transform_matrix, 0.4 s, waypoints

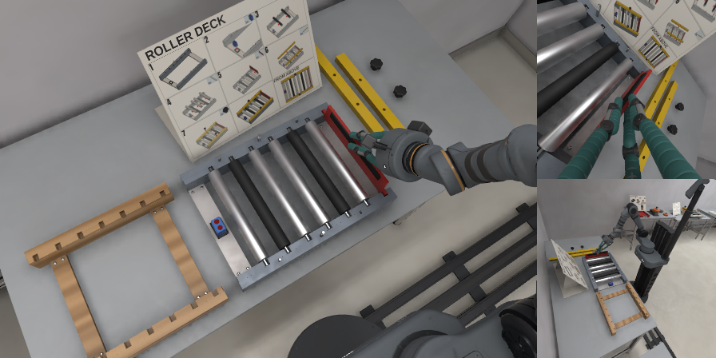R 528 -187 948, 67 2 -74, 74 2 67, 15. Base. Camera 252 252 1783, 32 -23 -92, -49 -87 5
matrix: -0.026 0.744 0.668 0.528 1.000 0.020 0.016 -0.187 -0.001 0.668 -0.744 0.948; gripper: 0.015
base: 0.000 0.000 0.000

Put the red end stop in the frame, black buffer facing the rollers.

matrix: -0.026 0.743 0.668 0.527 1.000 0.021 0.016 -0.186 -0.002 0.669 -0.744 0.942; gripper: 0.008
